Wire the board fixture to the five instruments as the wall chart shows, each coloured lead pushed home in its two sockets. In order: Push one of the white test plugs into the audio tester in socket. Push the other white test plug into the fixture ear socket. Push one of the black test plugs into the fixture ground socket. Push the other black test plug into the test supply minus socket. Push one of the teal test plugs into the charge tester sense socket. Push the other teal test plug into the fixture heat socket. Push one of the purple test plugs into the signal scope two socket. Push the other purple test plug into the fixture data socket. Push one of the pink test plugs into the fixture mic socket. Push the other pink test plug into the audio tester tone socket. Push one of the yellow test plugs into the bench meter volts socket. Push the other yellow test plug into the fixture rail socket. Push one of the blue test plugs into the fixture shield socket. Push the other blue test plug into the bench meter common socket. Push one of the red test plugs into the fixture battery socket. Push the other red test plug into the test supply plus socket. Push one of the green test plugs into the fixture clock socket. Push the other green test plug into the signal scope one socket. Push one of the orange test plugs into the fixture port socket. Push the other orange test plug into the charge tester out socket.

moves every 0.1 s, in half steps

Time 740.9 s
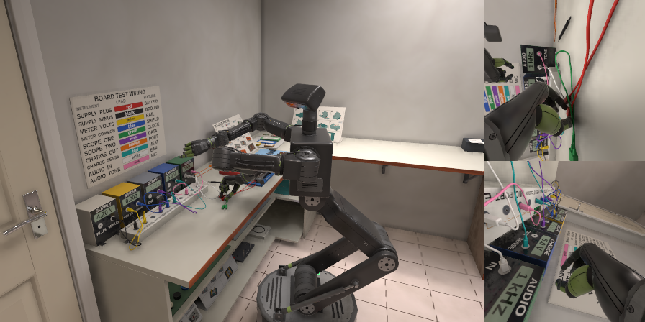C517 R421611629408533519476488404010t515529624i515565625m506544575r490540566l478539560e525582692 L473656596443571457567509426008t515469624i515437626m506457575r490460567l478461560e479589540

L507498502
hold
Li499500500
hold
hold
Li500501499
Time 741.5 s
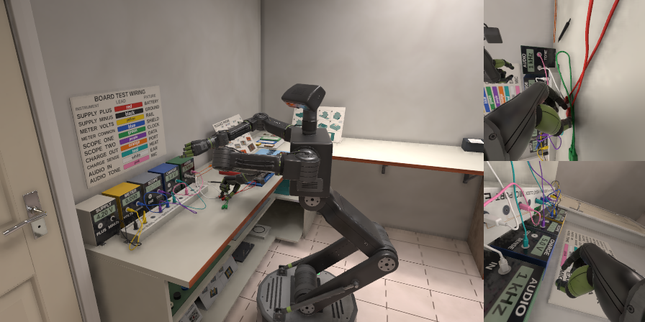C517 R421611629408533519476488404010t515529624i515565625m506544575r490540566l478539560e525582692 L474656596444571457567509426008t515469624i515436626m506457575r490460567l478461560e479589540

hold
L500500497
L500502497
L502504499
L502504499i500499501
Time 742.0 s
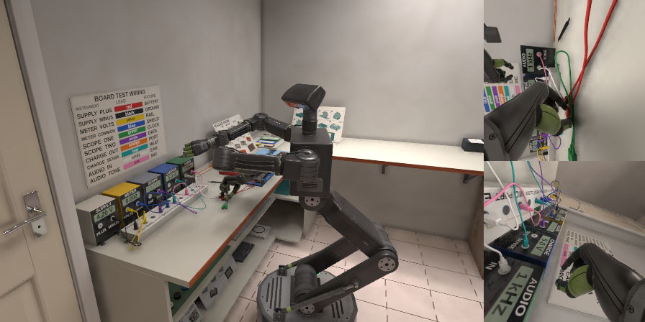C517 R421611629408533519476488404010t515529624i515565625m506544575r490540566l478539560e525582692 L474657596443571457567509426007t515469624i515438625m506457575r490460567l478461560e479590540

L502498499
hold
Li500499500
hold
hold
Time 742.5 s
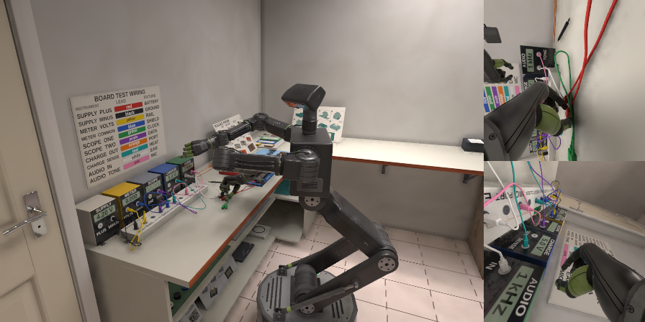C517 R420611629408533519476488404010t515529624i515565625m506544575r490540566l478539560e525582692 L474657596444571457567509426008t515469624i516437626m506457575r490460567l478461560e479590540

hold
hold
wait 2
L502498499
L503498500
hold
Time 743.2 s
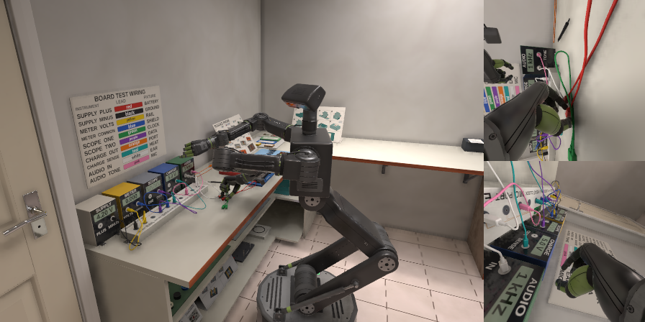C517 R421611629408533519476488404010t515529624i515565625m506544575r490540566l478539560e525582692 L474657596443571457567509426008t515469624i516437625m506457575r490460567l478461560e479590541

hold
hold
Li499500500
hold
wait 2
Lt500496500i501505500
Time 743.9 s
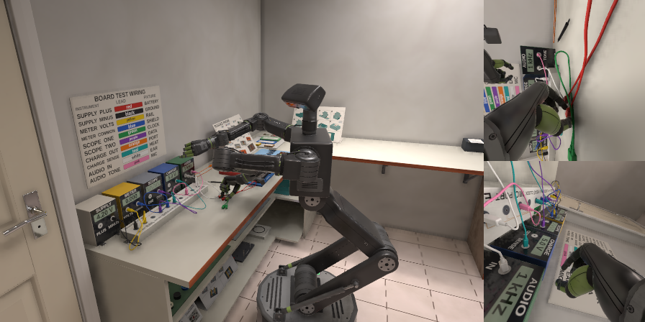C517 R421611629408533519476488404010t515529624i515565625m506544575r490540566l478539560e525582692 L474657596444571457567509426008t515469624i515437626m506457575r490460567l478461560e479590541

hold
Lt500496500i501506500
Lt500496500i500506500
Lt500498500i500504499r500500499
Lt501491497i502510496m500500498r500500498l501500498
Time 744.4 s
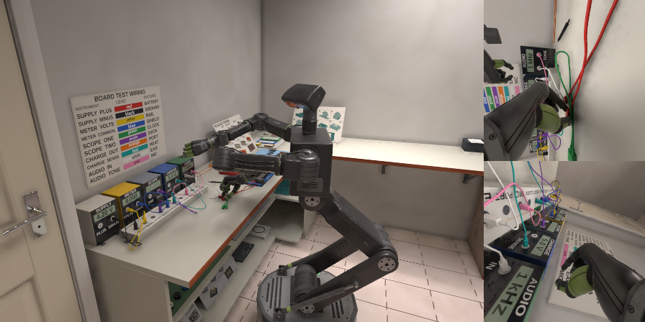C517 R421611629408533519476488404010t515529624i515565625m506544575r490540566l478539560e525582692 L474657596443571457567509426002t515466625i516442626m506457575r490460566l478461560e479590541

Lt502483495i503517494m500500497r500500497l501500497
Lt502481494i503518493m500500497r500500497
Lm500500497r500500497l501500497
Lm500500497r500500497
Lm500500497r500500497l501500498
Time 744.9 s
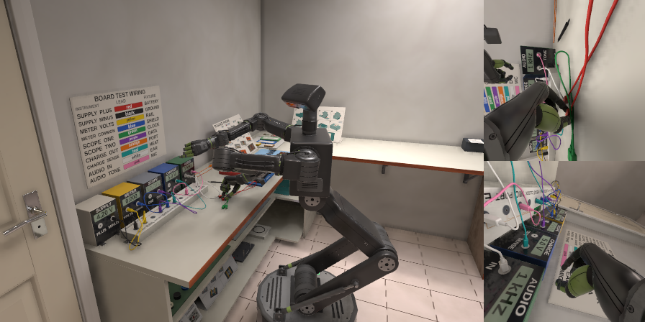C517 R421611629408533519476488404010t515529624i515565625m506544575r490540566l478539560e525582692 L474657596444571457567509426000t515465625i516444626m506456570r490460562l479461556e479590541

Lm500500497r500500497l500500498
hold
Lm500500497r500499497l500500498
hold
R503496498496502498500 L497496492m500500497l500499498
R505494496490508493500 L489492481
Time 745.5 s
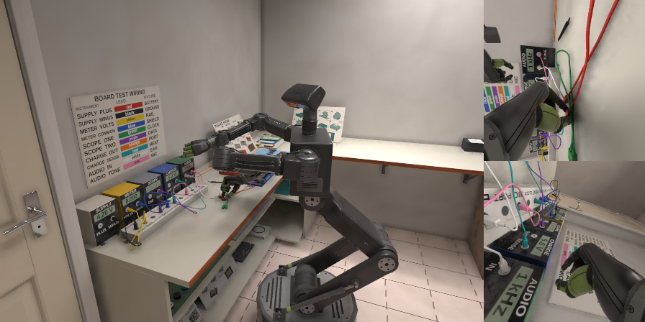C517 R421611629408535519475486404010t515529624i515565625m506544575r490540566l478539560e525582692 L473656596444571457567509426000t515465625i516444626m506456565r491459558l479460552e479590540

R512484496482514486500 L477484462m500499497r499499499
R525472494476520481500 L465476442
R540462493473526477500 L458472429l500499499e497464415
R551456492472528476500 L458468422r500499499e504458408
R560450493471528477500 L459466421501502502500e510460396
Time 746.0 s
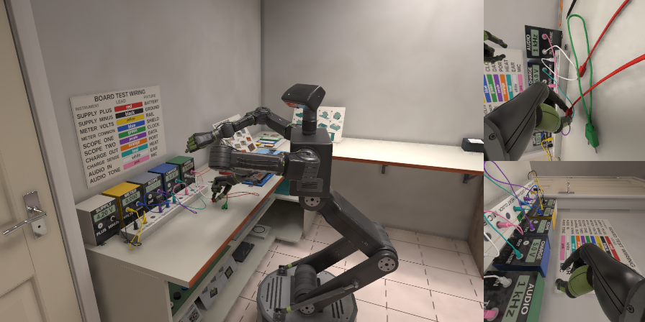C517 R431603628422557526451471418010t515529624i515565625m506544575r490540566l478539560e528573692 L462650578443571457567509426001t515465625i516444626m506455563r490458556l478459551e478582521

R564450493472530478500 L459464421503502500500e521464393
R567456490475532479500 L461464420e529466394
R567460490475534479500 L464464420500502500500e537472398
R563466488474534482500 L467466425500502500500e542478402
R558478487474534485500 L470468432e544484411
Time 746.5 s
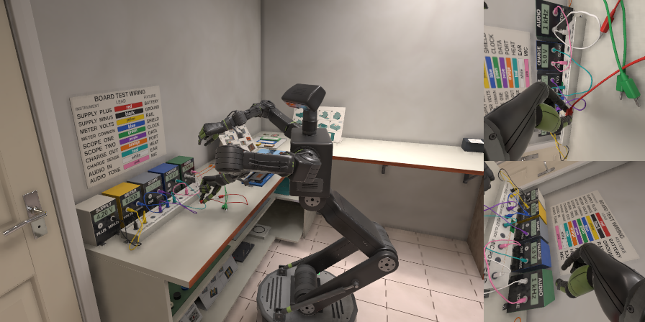C517 R449594626443577529424464446010t515529624i515565625m506544575r490540566l478539560e533564692 L452641557443571459566509425001t515465625i516444626m506455563r490458556l478459551e487573492

R548492487475536486500 L477474445e538490430
R536504488475538486500 L483482463501502502500e530490456
R531514488475538489500 L490490480e518496474
R528524487474536492500 L497494492500500500500
R528530484474536492500e473492473 L502496499
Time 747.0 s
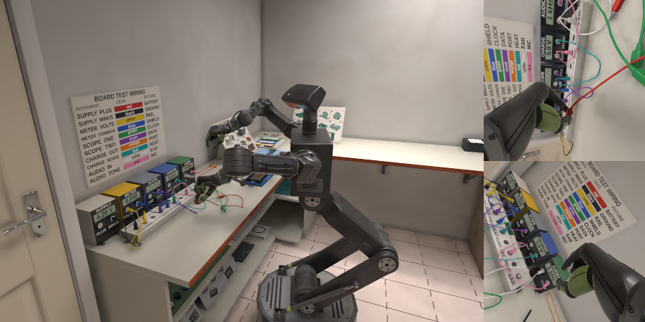C517 R458597623459588525409463481010t515529624i515565625m506544575r490540566l478539560e529560687 L448638550442571460565510425001t515465625i516444626m506455563r490458556l478459551e494572481

R530536483474538492500e470494470
R529542482474538495500e468502469
R529546482472538496500
R529548482473538497500
R529550482472536498500
